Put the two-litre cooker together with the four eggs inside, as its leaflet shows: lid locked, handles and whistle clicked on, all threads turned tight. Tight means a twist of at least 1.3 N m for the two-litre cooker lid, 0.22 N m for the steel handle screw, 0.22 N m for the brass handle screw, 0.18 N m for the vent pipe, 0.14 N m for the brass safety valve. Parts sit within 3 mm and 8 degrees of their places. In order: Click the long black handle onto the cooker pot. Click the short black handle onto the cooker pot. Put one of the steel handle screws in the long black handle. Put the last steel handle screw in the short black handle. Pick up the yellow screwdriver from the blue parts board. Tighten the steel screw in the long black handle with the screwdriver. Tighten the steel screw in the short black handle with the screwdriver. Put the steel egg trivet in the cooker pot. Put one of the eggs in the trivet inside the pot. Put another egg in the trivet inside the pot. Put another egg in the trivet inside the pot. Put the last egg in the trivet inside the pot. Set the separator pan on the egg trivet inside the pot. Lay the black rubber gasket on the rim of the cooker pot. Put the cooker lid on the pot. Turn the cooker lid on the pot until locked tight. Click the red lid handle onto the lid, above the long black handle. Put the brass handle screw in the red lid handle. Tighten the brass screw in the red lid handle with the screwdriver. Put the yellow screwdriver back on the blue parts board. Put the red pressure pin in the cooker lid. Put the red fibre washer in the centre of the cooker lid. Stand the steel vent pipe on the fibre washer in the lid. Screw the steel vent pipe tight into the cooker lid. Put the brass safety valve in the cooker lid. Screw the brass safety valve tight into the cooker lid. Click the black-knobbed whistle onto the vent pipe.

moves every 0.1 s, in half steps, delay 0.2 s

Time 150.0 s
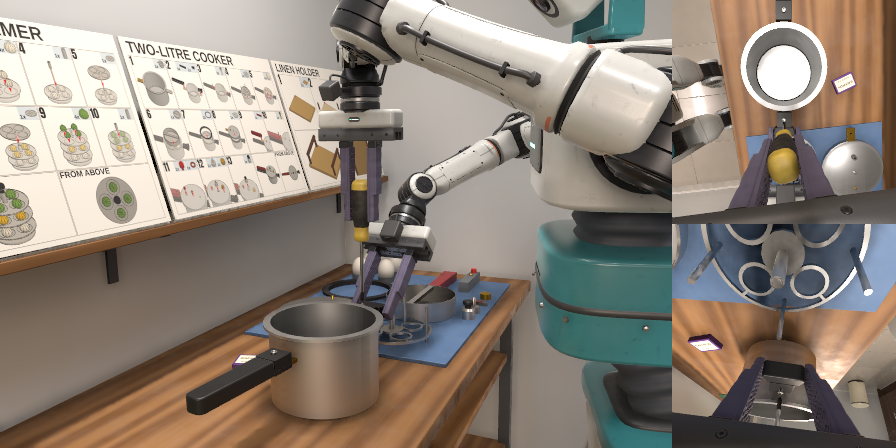C510 R511582495462571441584500445053e600509568 L508540489500600500409500543029e511473414

L500510502
hold
hold
L500508500502548500500
L500508500502596500500
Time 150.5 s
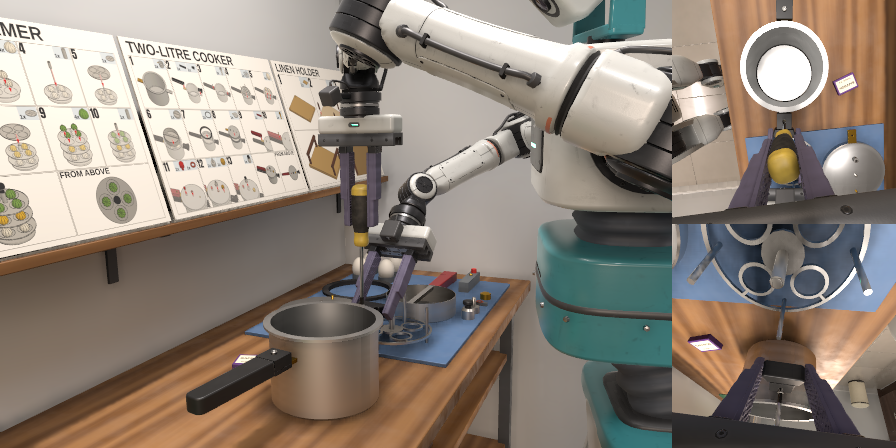C510 R511582495462571441584500445053e600509568 L508542489500600500409500542029e510474414

L500508500500616500500
L500508502500618500500
L500508502500616500500
L500508500502616500500
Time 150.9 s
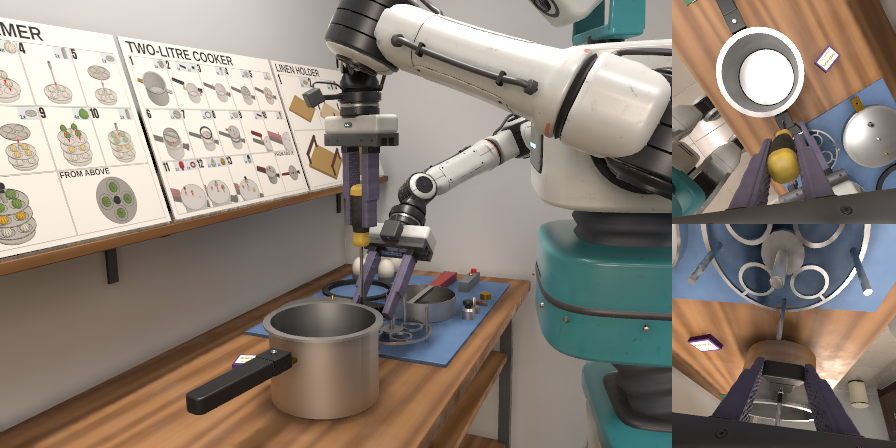C510 R511582495462571441584500445053e600509568 L508542489500600500446500584029e509476414

L500508500502618500500
L498508502502618500500
L498508502500616500500
L498508502500616500500
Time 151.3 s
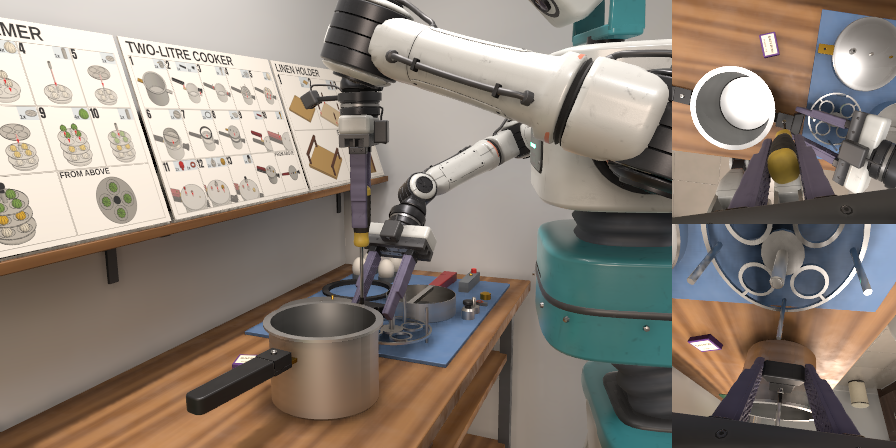C510 R511582495462571441584500445053e600509568 L508542489499600500530500595029e507479414

L498508502502618500500
L498508502502618500500
L501508504502618500500
L501508504502616500500
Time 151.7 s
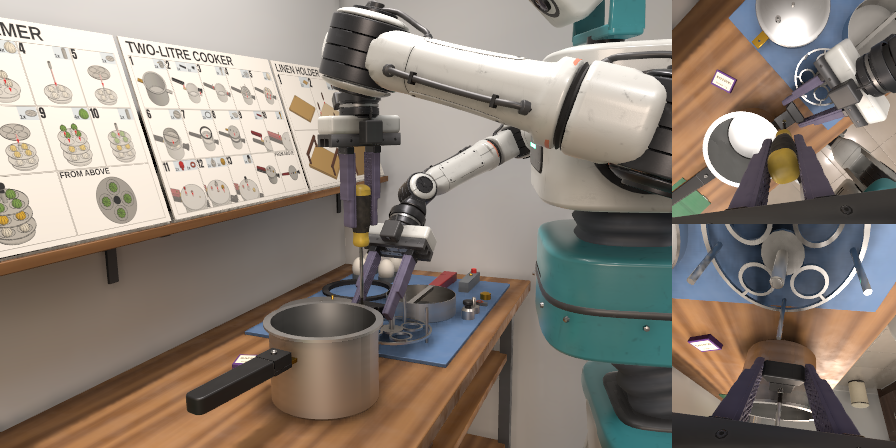C510 R511582495462571441584500445053e600509568 L508542489500600500592500539029e507483414

L501508504502616500500
L501508504502618500500
L501508504502618500500
L501508504500618498500
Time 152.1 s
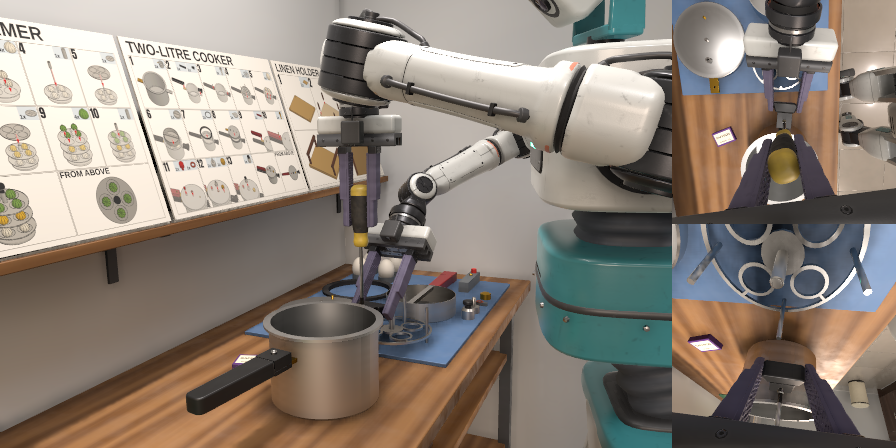C510 R511582495462571441584500445053e600509568 L508542489499600500589500455029e506485415

L501508504500618498500
L503508504502616500500
L502508502502616500500
L502508502502618498500
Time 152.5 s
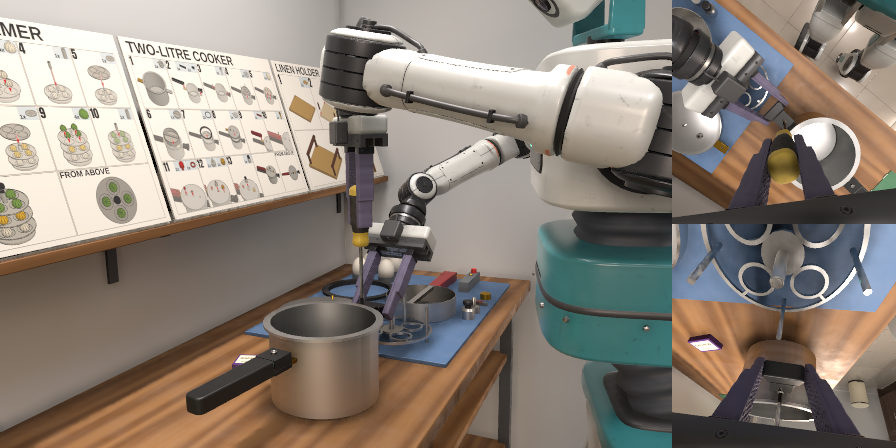C510 R511582495462571441584500445053e600509568 L508542489500600500522500402029e506487416

L502508502500618498500
L502508502500618500500
L502508502500616500500
L502508502500608500500
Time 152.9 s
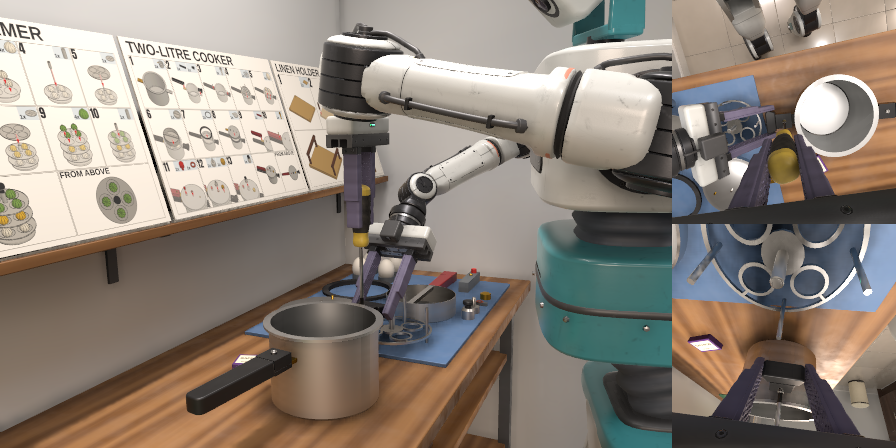C510 R511582495462571441584500445053e600509568 L508542489500600500440500420029e506488416

L500508502502570500500
L500504502
L500490502502500498500
L500476502500482500500e508472499
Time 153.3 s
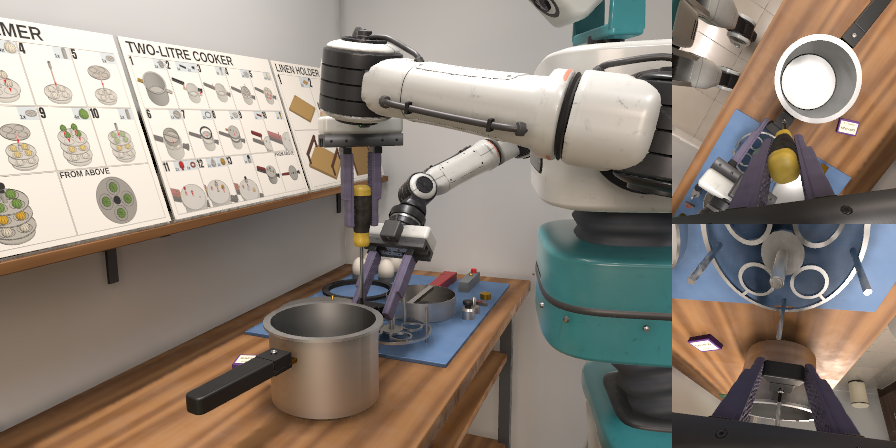C510 R511582495462571441584500445053e600509568 L508542489499600500402499480029e505489416

L500474502500444500500e510464497
L500484500500408500500e506476497
L500496500500392500500e504484497
L498498500500388500500
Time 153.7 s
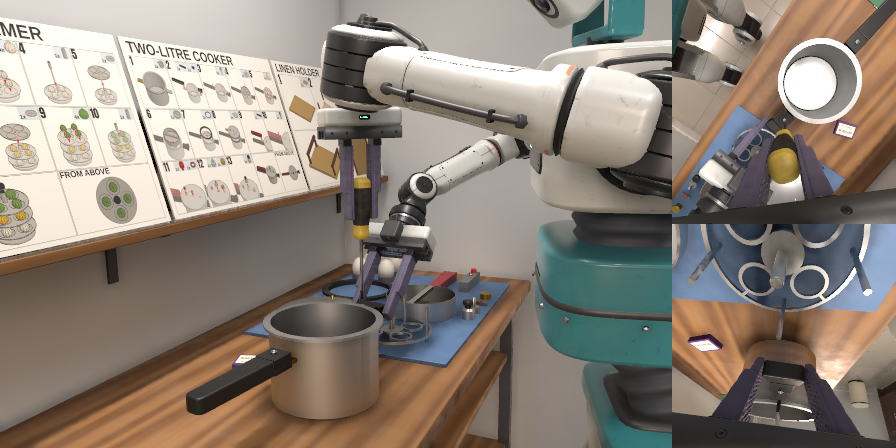C510 R511582495462571441584500445053e600509568 L508538490500600500407500462029e507485416

L500500500502386500500
L500500500502386500500
L500500500500386498500
L500498500500386498500
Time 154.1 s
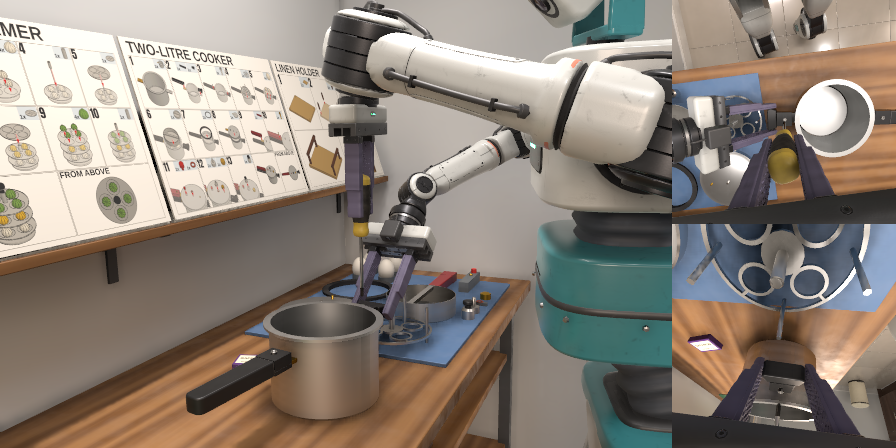C510 R511582495462571441584500445053e600509568 L508538490500600500466500406029e507482415

L500500500500386500500
L498500498500386500500
L500500498502388500500
L500500498500388500500
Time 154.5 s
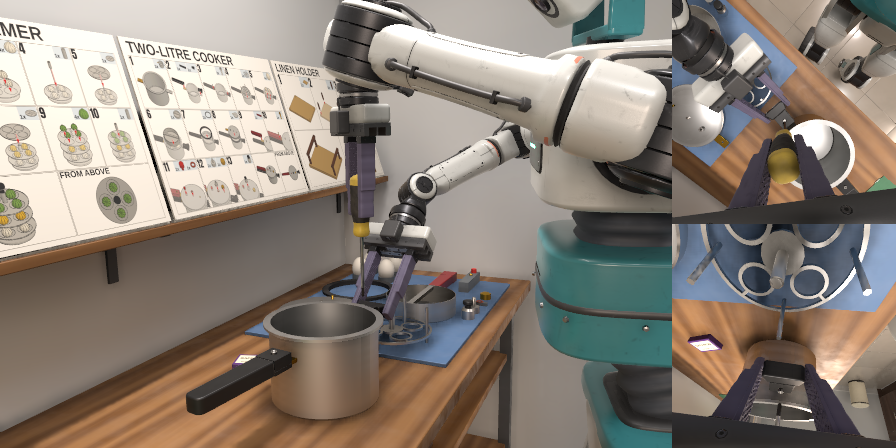C510 R511582495462571441584500445053e600509568 L508538489500600500549500413029e508480415

L500498500500386500500
L500498502500386500500
L502500500500388500500
L502500498500386500500
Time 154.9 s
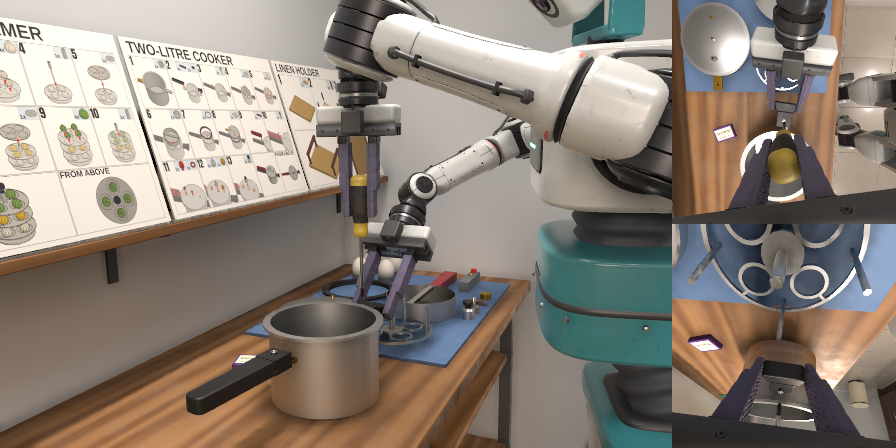C510 R511582495462571441584500445053e600509568 L508538489500600500598500480029e509477414

L502500500502386500500
L500500500500394500500
L500498500500434500500
hold
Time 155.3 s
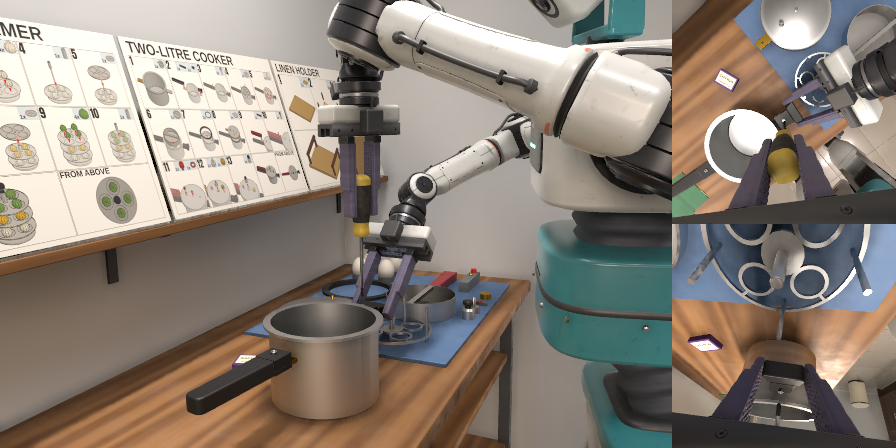C510 R511582495462571441584500445053e600509568 L508538489500600501579500561029e510474414

L500500500
L498500500500500500500
L500500500500492500500
L502500500500452500500
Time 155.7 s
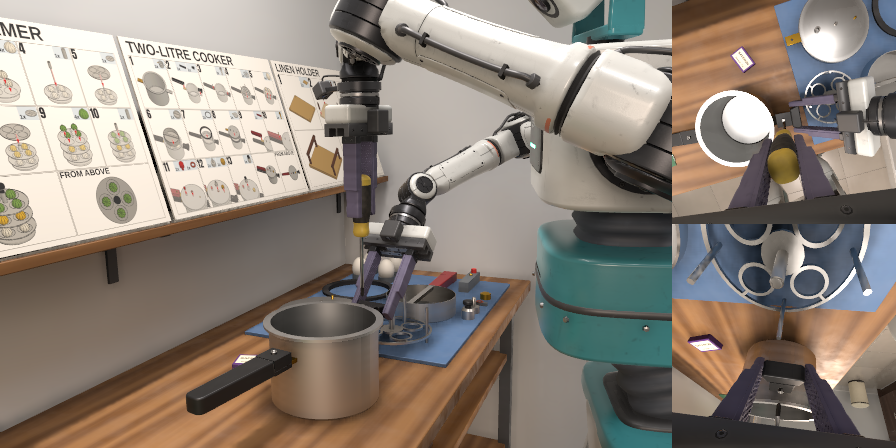C510 R511582495462571441584500445053e600509568 L508538489500600501559500581029e510473414

L500500500500410500500
L500500500500392498500
L500498502500396498500
L500498500500434500500
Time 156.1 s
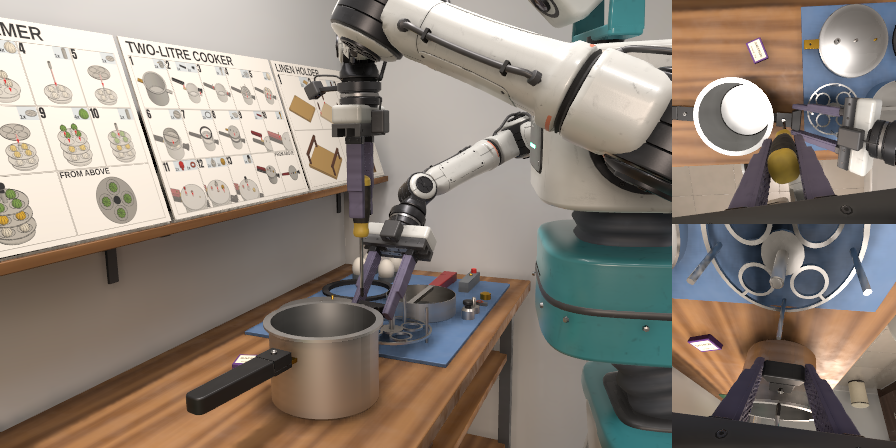C510 R511582495462571441584500445053e600509568 L508538489500600500527500596029e511471414

L502500500500476502500
hold
hold
hold
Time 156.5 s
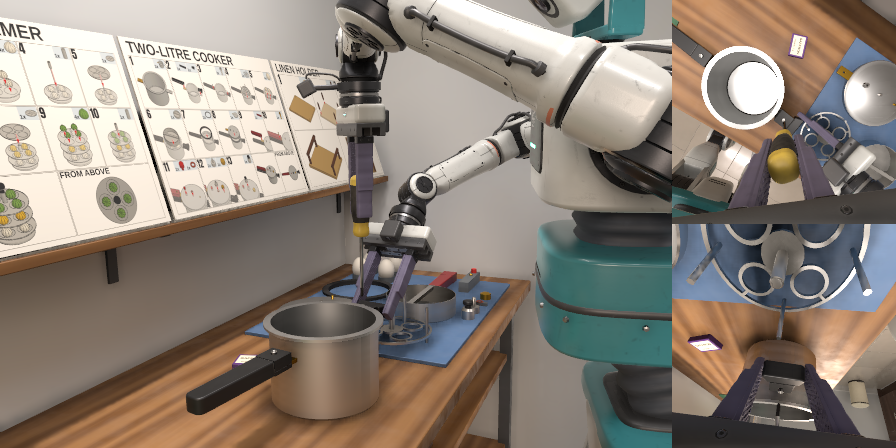C510 R511582495462571441584500445053e600509568 L508538489500600501477499597029e513469414

hold
L498498500
hold
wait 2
L500502500
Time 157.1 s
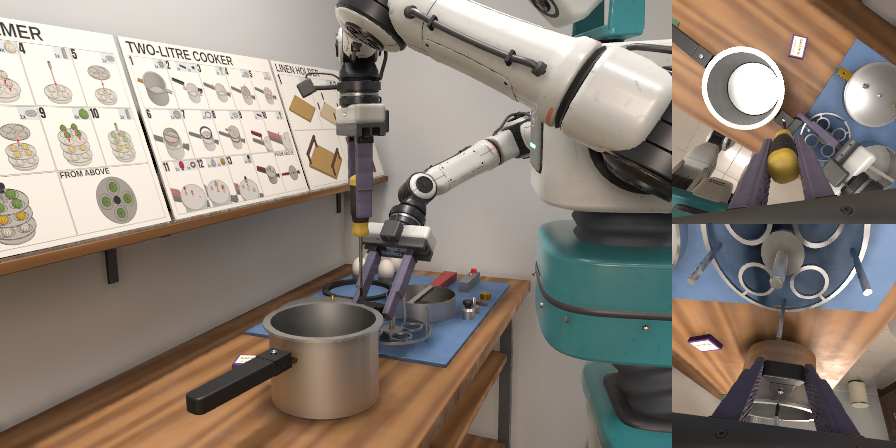C510 R511582495462571441584500445053e600509568 L508538489500600500477499597029e513469414

L500504500500500498500
L500510500
L502514500
L502516500
L500516500
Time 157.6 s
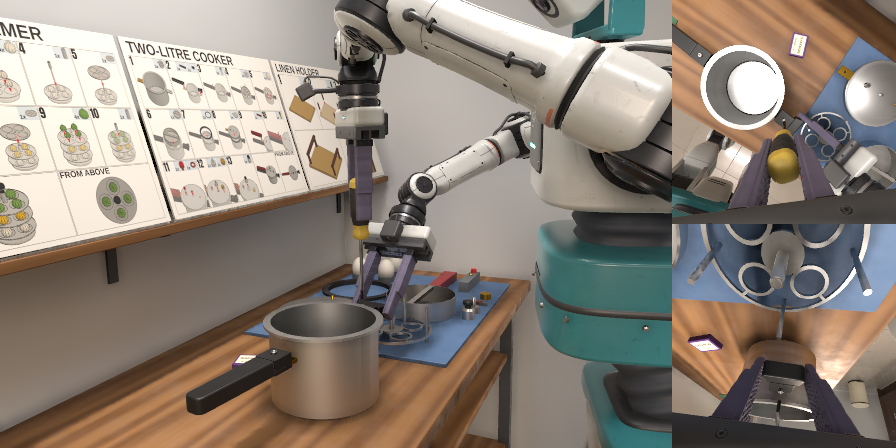C510 R511582495462571441584500445053e600509568 L508539489501600500477500597029e512470414

L500514500
L502510502
L502508502
hold
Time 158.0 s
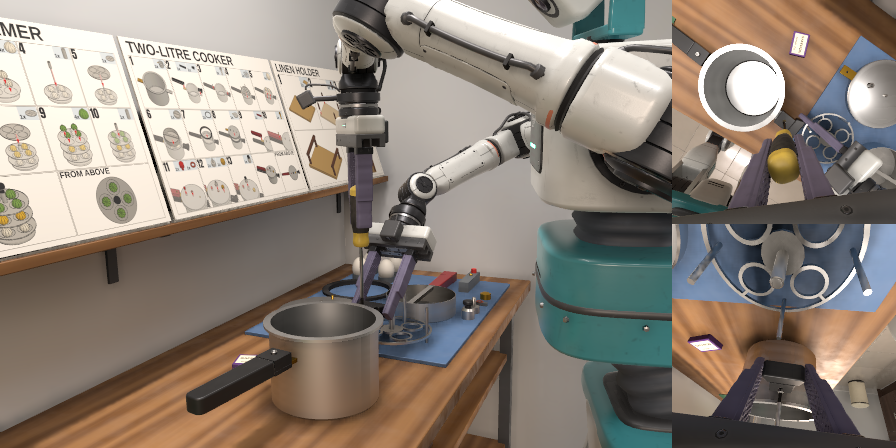C510 R511582495462571441584500445053e600509568 L508542489500600500477500597029e512471414

hold
L502508502500508498500
L502510502500548500500
L502510500502592500500
L500510500502612498500
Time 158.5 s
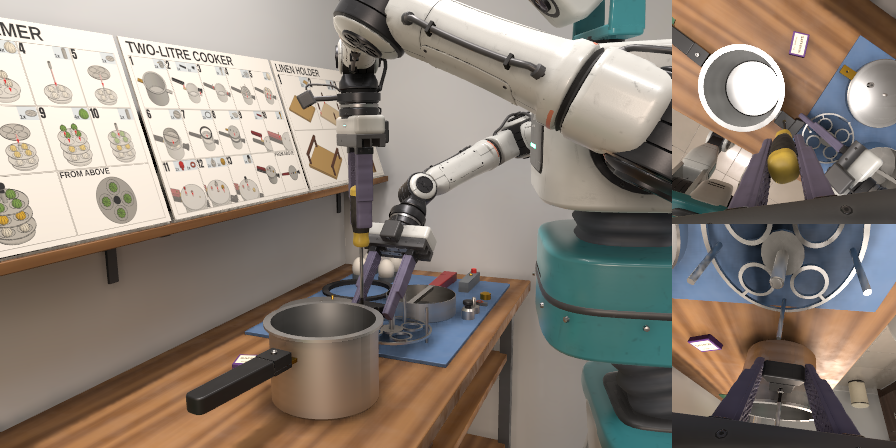C510 R511582495462571441584500445053e600509568 L508542489500600500479500598029e512471414

L500510500500616498500
L500510502500616498500
L500510502502616498500
L500510500502614498500
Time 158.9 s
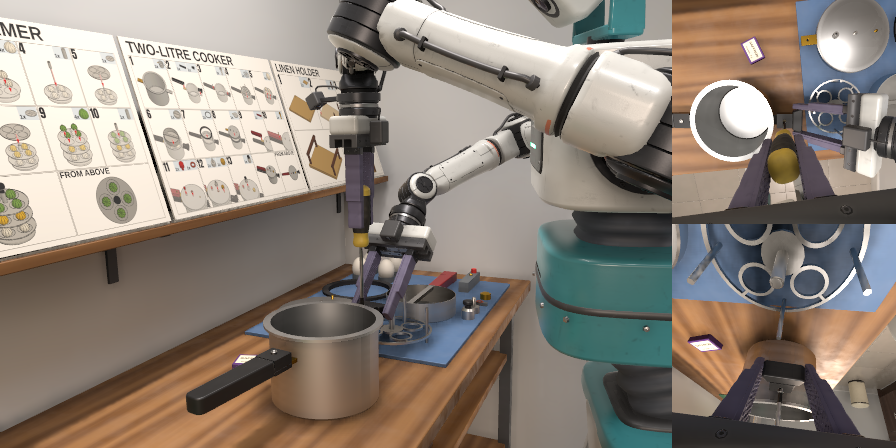C510 R511582495462571441584500445053e600509568 L508542489500600500552500586029e510475414

L500510502502616498500
L500510502502616498500
L500510502502616498500
L502510502502616498500
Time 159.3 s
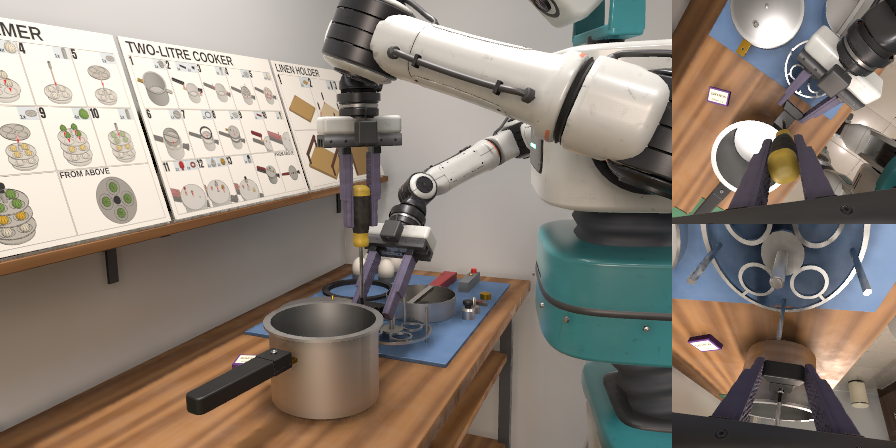C510 R511582495462571441584500445053e600509568 L508542489500600500599500516029e508479414

L502510502500616498500
L502510502500616498500
L502510502502616498500
L502510502502616498500
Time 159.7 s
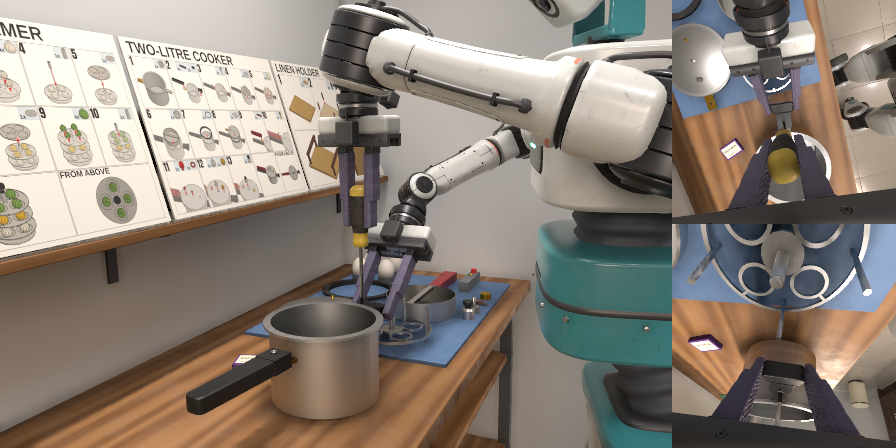C510 R511582495462571441584500445053e600509568 L508542489500600500577500436029e507482415

L502510502500616498500
L502510502500616498500
L502510502500614498500
L502510502500614498500
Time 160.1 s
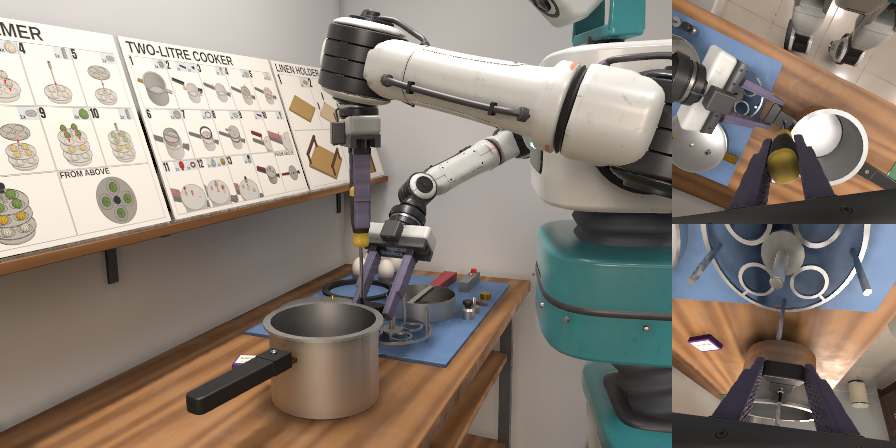C510 R511582495462571441584500445053e600509568 L508542489500600500501500400029e506485415

L502510502500616498500
L502510500502616498500
L502510500502608498500
L502510502500568498500
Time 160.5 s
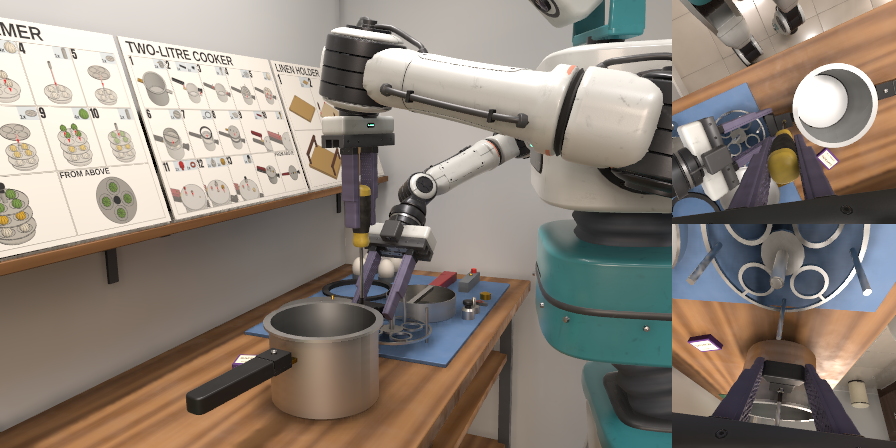C510 R511582495462571441584500445053e600509568 L508542489500600500425500434029e506487416

L502508502
L502492500500500500500
L502476500502484498500
L500474500500446498500
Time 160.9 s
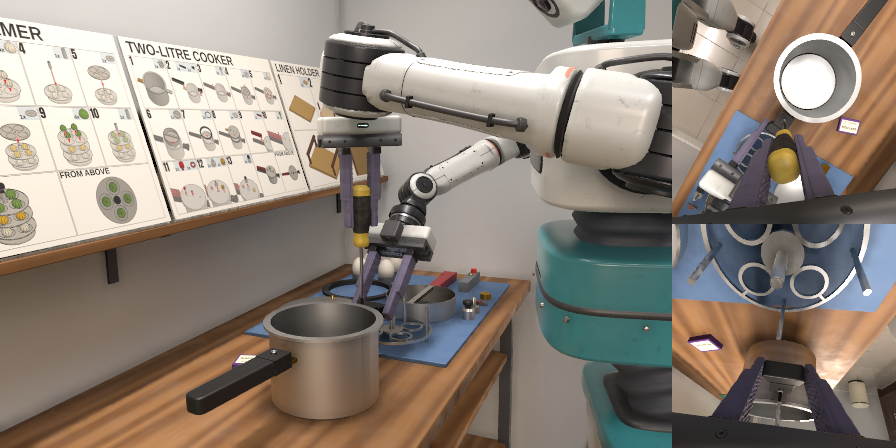C510 R511582495462571441584500445053e600509568 L508542489500600500402500479029e506488416

L500486500500406500500
L500494500500390500500
L498498500500388500500
L498500500500386500500e504484499
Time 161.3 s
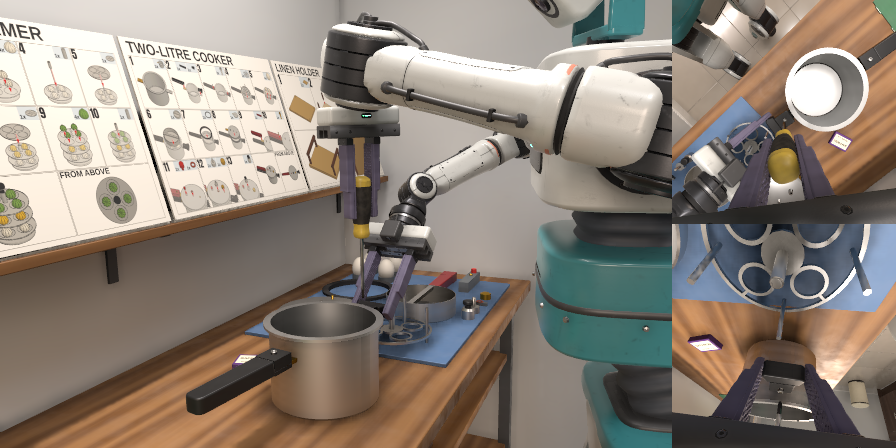C510 R511582495462571441584500445053e600509568 L508538490500600500418500443029e506485416

L500500500500386500500
L500498500500386500500
L500500500500388498500
L500500500500388498500
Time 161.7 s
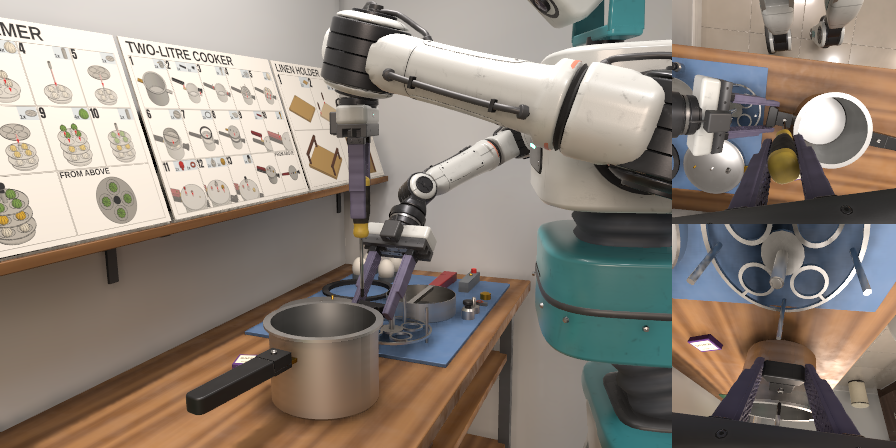C510 R511582495462571441584500445053e600509568 L508538489500600500489500401029e507482415

L500500498500386500500
L500500498500386500500
L500498500500386500500
L500500500498386500500
